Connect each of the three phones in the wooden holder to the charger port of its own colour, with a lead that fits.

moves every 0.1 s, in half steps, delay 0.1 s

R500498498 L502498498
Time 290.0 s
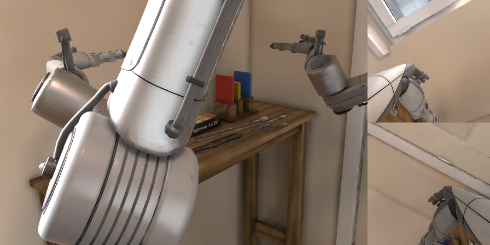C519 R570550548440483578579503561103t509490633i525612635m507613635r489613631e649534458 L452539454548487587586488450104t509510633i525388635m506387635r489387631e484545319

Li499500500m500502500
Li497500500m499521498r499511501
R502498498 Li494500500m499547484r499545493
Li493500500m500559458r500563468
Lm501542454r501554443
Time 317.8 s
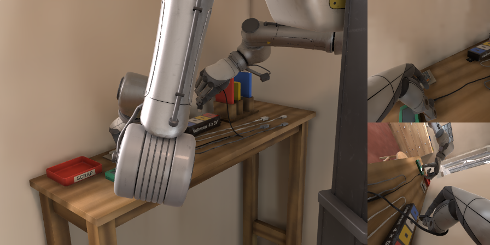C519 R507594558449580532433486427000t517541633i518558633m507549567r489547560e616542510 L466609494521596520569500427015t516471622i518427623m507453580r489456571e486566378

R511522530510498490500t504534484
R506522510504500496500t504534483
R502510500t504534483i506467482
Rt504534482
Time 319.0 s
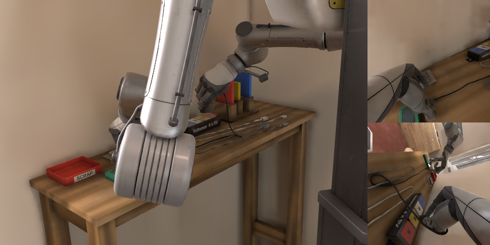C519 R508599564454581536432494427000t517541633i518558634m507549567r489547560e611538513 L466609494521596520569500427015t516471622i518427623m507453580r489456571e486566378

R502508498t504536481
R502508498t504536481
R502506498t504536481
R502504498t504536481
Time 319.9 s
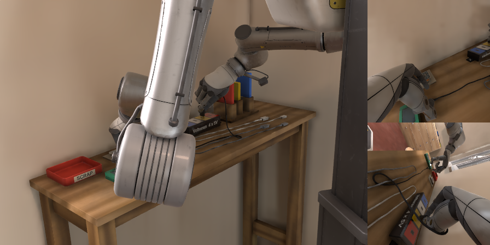C519 R508602565454581536432494427000t517541633i518558634m507549567r489547560e610539512 L466609494521596520569500427015t516471622i518427623m507453580r489456571e486566378

R502506498t504536481
R502510498t504536481
R502514500t504536482
R502518500t504536482
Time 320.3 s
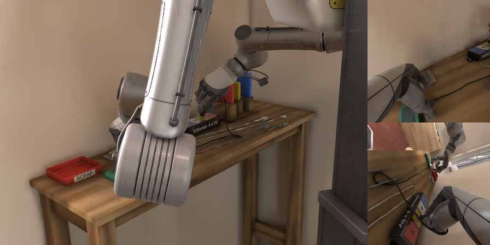C519 R508602565454581536432494427000t517541633i518558634m507549567r489547560e609539512 L466609494521596520569500427015t516471622i518427623m507453580r489456571e486566378

R504518500t504536482
R504520500t504536481
R502520500t504536481
R502518500t504536481
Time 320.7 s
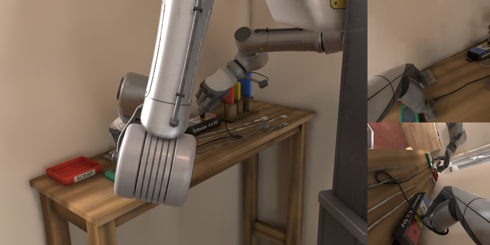C519 R508604565453581536432494427000t517541633i518558634m507549567r489547560e608539512 L466609494521596520569500427015t516471622i518427623m507453580r489456571e486566378

R502522500498502498500t504536482
Rt504536482
R502524500t504536482
Rt504536482
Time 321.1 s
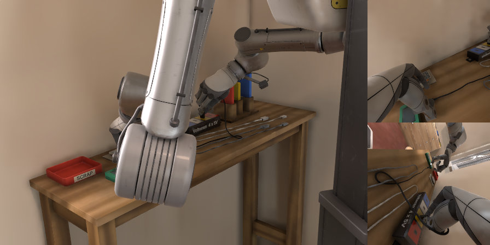C519 R508604565454581536432493427000t517541633i518558634m507549567r489547560e608539511 L466609494521596520569501427015t516471622i518427623m507453580r489456571e486566378

Rt504536482
Rt504536482
Rt504536482
R502514500t504532484i507469483m500500501r500499501 L500498500
R504504498t501517493i503484493m500499505r500498505 L502494498
R504498498t499499500i500503500m500499509r500496508 L504490496
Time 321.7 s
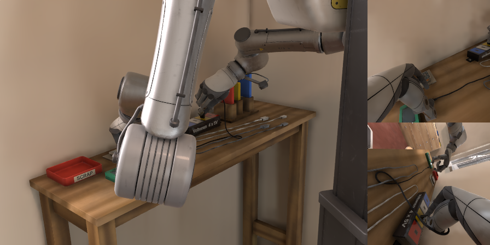C519 R508604565454581536432493427000t517541633i518558634m507549567r489547560e608539511 L466609494521596520569501427015t516471622i518427623m507453580r489456571e486566378

Rt499492501i499510501m500499507r500498507 L508486492
R508490494t498491501i498510501r500499506 L510484490
R514474486t498491501i498509501m500500502r500500504 L510482490
R527460477t499497500i499503500m500500502 L510482490
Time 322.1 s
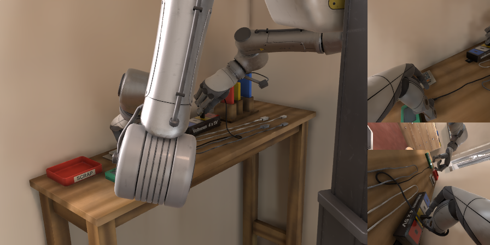C519 R508603565455582536432494427005t516535634i517566635m507548576r489544569e610539512 L467606493521596520569500427015t516471622i518427623m507453580r489456571e486566377

R541450467i500499500m500500502 L510484490
R547448457t500501500m499500502 L508486492
R552456452i500499500m499500502 L508488494
R545468455 L506488494
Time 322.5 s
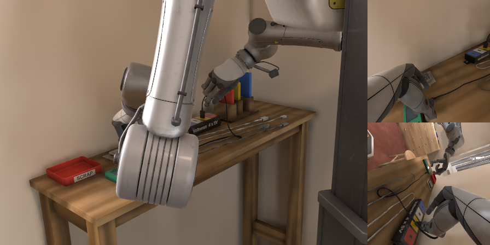C519 R516594558455581536431494428009t516532634i516569636m507547578r489543571e624541511 L468603491521596520569500427015t516471622i518427623m507453580r489456571e487565375

R533476465m500500502 L504490496
R521486479 L502494498
R508494490
hold
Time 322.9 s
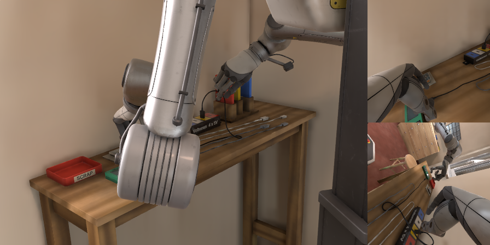C519 R523588551454581536431494428009t516533634i516569636m507547580r489543571e636543508 L469601490521596520569500427015t516471622i518427623m507453580r489456571e487565375

hold
hold
Rt500499500i500502500
Rt498490502i499513502
Rt496475502i499528502
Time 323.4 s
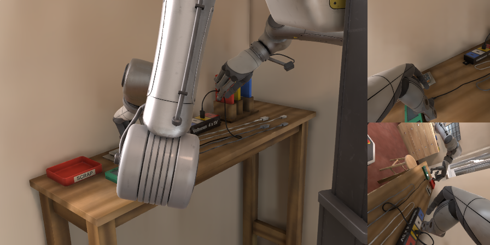C519 R523588551454582536432494427009t516532634i516569636m507547580r489543571e636543508 L469601491521596520569500427015t516471622i518427623m507453580r489456571e487565375

Rt494464500i500537499
Rt495467497i501530497
hold
Ri500506498 L502498498
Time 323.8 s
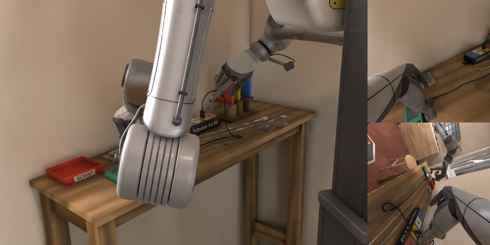C519 R523588551454582536432494427062t510498635i516606636m507547581r489543571e636543508 L469601490521596520569500427015t516471622i518427623m507453580r489456571e487565375

hold
hold
Lt500501501i499498502
Lt498507506i498490508
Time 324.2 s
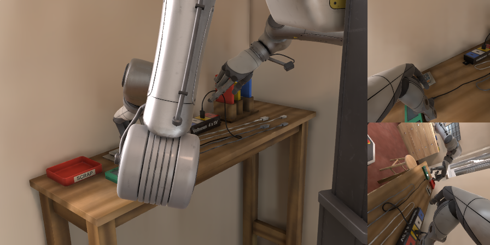C519 R523588551454582536432494427072t509490633i516608635m507547581r489543571e636543508 L469601490521596520569500427015t516471622i518427623m507453580r489456571e487565375

Lt496520512i498476512
Lt494532510i499471509
Lt495530504i501476503
Li501484499
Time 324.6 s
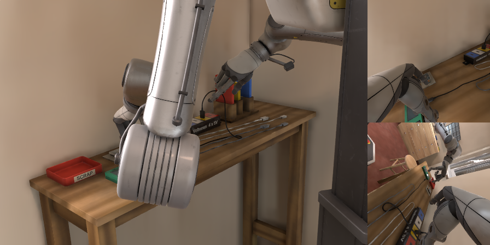C519 R523588551454582536432494427072t509490633i516608636m507547581r489543571e636543508 L469601490521596520569500427054t511496635i516399636m507453580r489456571e487565375

Lt499509498
hold
hold
hold
hold
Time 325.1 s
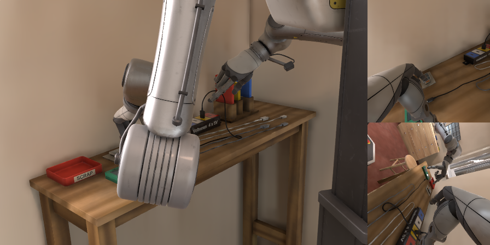C519 R523588551454582536432494427072t509490633i516608636m507547581r489543571e636543508 L469601490521596520569500427073t509510633i516388634m507453580r489456571e487565375

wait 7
R506500500496506500500t500503501i500501500 L514492504500508502500t501496501i500505501
R510502502492512502500t501507501i500498500 L530486511502516504500t501493501i500508501
R514502506488520502500t502510501i500495500 L543480519502524504500t502490501i500511501
R518504509482526501500t502511500i500491500 L553474524502532504500t502489500i500511500e459496519
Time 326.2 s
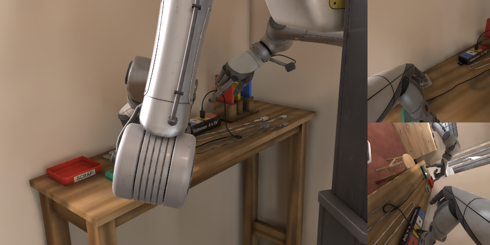C519 R525589551456583535427490432066t509495634i516607636m507547581r489543571e636544507 L473600492521596519563502422065t510505634i516395635m507453580r489456571e486565375

R520506507480528501500t502509500i500490500 L559470526504536506500t502489500i500510500e451494524
R520506507480530501500t502509498i500490497 L561470528504538506500t502490500i500510500
R520506509480530501500t502509495i500490494 L563470528504538504500t502490500i500510500
R520506509480530501500t503510491i500490490 L563470528504538504500t502489500i500511500
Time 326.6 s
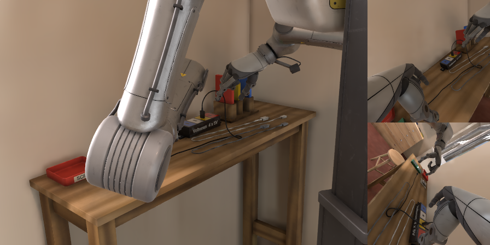C519 R529590553463588531414481452047t512507633i516593634m507547581r489543571e639547503 L486594498521597515540506408045t512492634i517408635m507453580r489456571e477564380

R520506509480530501500t503510490i500490491 L563472530506536506500t502490500i500511500
R520504509480530501500t502510493i500490494 L563472532508536506500t502491500i500511500
R522506509480530501500t502510497i501490498 L563474532512536506500t501492500i499511500
R522506509480530501500t501507499i501490499 L561478534514536506500t501493500i500505500
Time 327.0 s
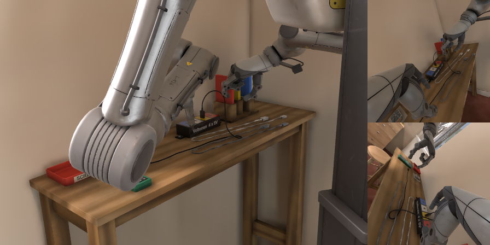C519 R533592555469592524406474476027t515520623i517580624m507547581r489543571e640550499 L499588505519597514513512402026t514480634i517422636m507453580r489456571e470564390

R520506509480530501500i501494500 L559482534516534507500t501493500i500504500
R520504511482530501500t501503500i501494500 L559482536518532507500t500499500i501506499
R520506509482530501500t501503500 L557486538522530507500i500502500
R520506509480530501500t500504500 L553490538524530507500t500499500
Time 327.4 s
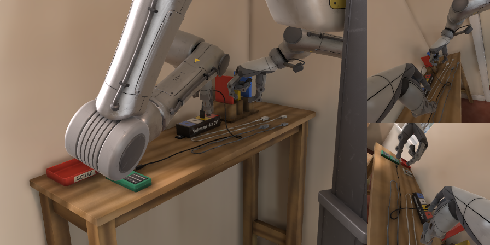C519 R538594558472595516404472502017t516526622i518571624m507547580r489543571e641554494 L512584514518596522487524404017t515474634i517429635m507453580r489456571e466564400

R520506509480530501500t501505500 L551492538526528507500t500497500i500501500
R520506509480530499500t500503499i500496499 L549494538528526507500t501491498i501508498m500500498r500500498
R520506509480528499500t500509497i501491496m500500497r500500498 L549496538528524505500t500498500i499499500m500501500r501500500
R522506509480528501500t500501500i500499500m500499500r500500501 L547498540530524505500m500500501r500500501
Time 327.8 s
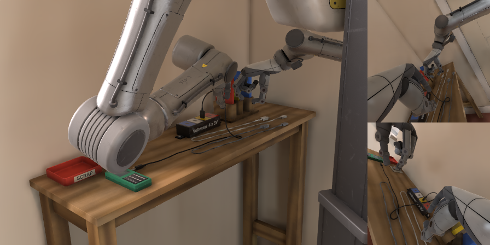C519 R542596560474596507408474528010t516531622i518568624m507547580r489543571e640557489 L523583523518592536466540415010t515469633i517432634m507453579r489456570e465564407

R522506511480530501500t500500501i500503501m500500501r500500501 L547500540530524507500i499495501
R520508509480530501500i499505502m500500502r500500501 L545500539532522507500
R522508509480530499500 L545504541534518505500
R522506509482530499500 L543508545534514505500
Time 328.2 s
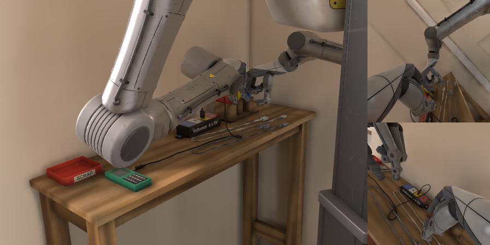C519 R547598562474596497417479551009t517532622i518569624m507547580r489543572e638560485 L533583533521583552451555432015t515471634i516428635m507453581r489456572e466565414

R522506509482530501500 L541512545536510505500
R522508509480530501500 L539516545538506505500
R524508511480530501500 L537518543536502505500
R528514513482528499500 L533516541532500505500
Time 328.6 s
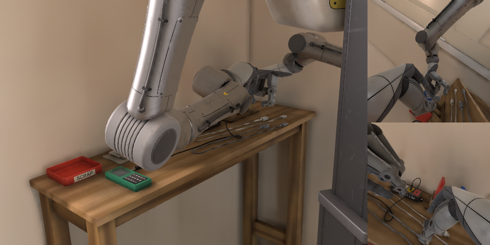C519 R551599564471595488431488572009t517532622i518569624m507547580r489543571e635562482 L542585544521567571444568453015t515471634i516428635m507453581r489456572e477569418

R543534517486520500500 L525512531526500503500
R553550522492510500500 L515510521520500503500
R547546520498504500500 L508506510
R534532513 L502500502502500500500
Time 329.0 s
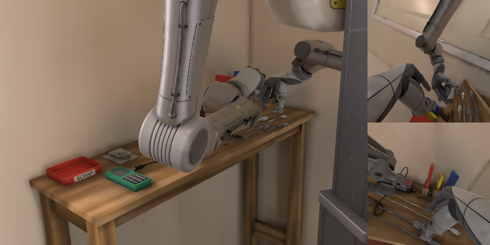C519 R561608568469594483441495580009t517532622i518569624m507547580r489543571e635563481 L546588551520554582442574465015t515471634i516428635m507453581r489456572e491572421

R516516505
hold
R500498498
hold
